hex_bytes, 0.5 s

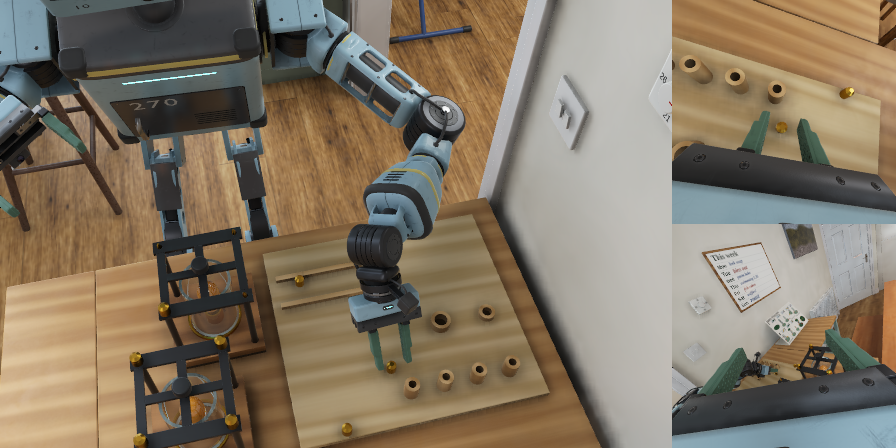R -396 685 588, 77 7 -63, -63 20 -75, 110. L 89 1078 507, 16 80 -58, -96 -1 -28, 39. Base. Camera 1134, -1 81 59, 100 1 0

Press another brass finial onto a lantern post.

8008008008008008000007737FF8C3800800800B99800800800
